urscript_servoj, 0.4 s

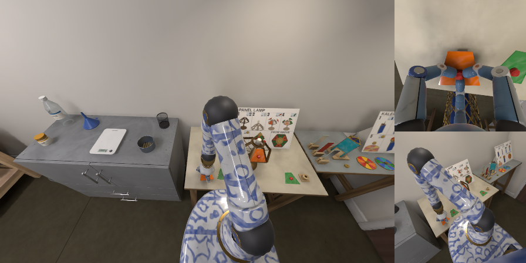R joints -23 44 -3 132 18 6 111, 362 106 19, -1 -1 -100, -33 -94 1, 13, tips 0 -16 131, 12 6 131, -12 7 131. Torso joints 591. Base. Camera 18 154 833, 66 2 -75, 3 -100 0
servoj([-0.3943, 0.7630, -0.0542, 2.2956, 0.3171, 0.1001, 1.9444])
rq_move(232)
set_thumb([0.000, -0.016, 0.131])
set_index([0.012, 0.006, 0.131])
set_middle([-0.012, 0.007, 0.131])
set_torso([0.591])
set_base([0.000, 0.000, 0.0000])

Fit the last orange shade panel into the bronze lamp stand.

servoj([-0.4170, 0.7170, -0.0869, 2.2912, 0.2720, 0.1630, 1.9036])
rq_move(255)
set_thumb([0.000, -0.008, 0.127])
set_index([0.001, 0.000, 0.123])
set_middle([-0.002, 0.001, 0.124])
set_base([0.000, 0.000, -0.0001])
